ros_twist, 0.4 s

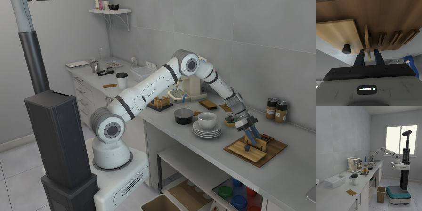R 595 -431 53, -18 -61 -77, 96 -29 1, 30. Base. Camera -544 -682 758, 74 53 -41, 56 -83 -6

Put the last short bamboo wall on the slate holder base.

twist: {linear: {x: 0.000, y: -0.001, z: -0.009}, angular: {x: 0.03, y: 0.00, z: 0.00}}
gripper: {position: 0.000}
cmd_vel: {linear: {x: 0.000, y: 0.000}, angular: {z: 0.000}}
